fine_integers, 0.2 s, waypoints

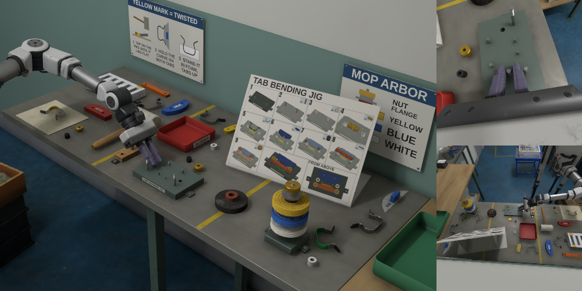R 708 -329 846, 12 -70 -71, -99 -16 0, 15. Base. Camera -86 -1633 1816, 54 67 -52, 79 -62 2
70803,-32874,84587,19224,-16284,7964,1548,0,0,0

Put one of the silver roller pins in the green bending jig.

70812,-32895,84561,19243,-16289,7935,2026,1,0,0
